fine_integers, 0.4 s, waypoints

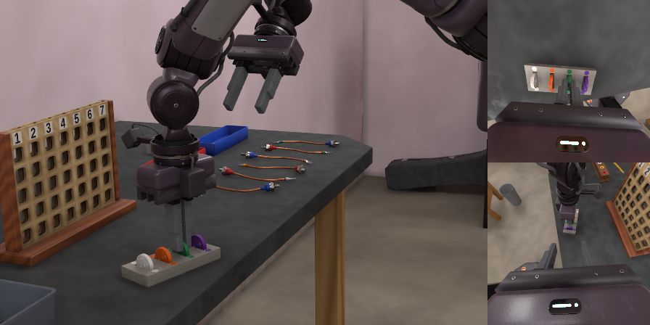R 476 170 210, 0 71 -71, 100 0 0, 48. L 485 350 36, 0 0 -100, -22 -97 0, 5. Camera -172 1236 439, 51 -82 -25, -86 -52 -3
47599,17036,20968,-17619,-17578,-7310,4766,48550,35050,3574,31198,-3541,18,482

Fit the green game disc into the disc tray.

47591,17037,20969,-17603,-17595,-7295,4766,48557,35024,3560,31257,-3420,-145,1982
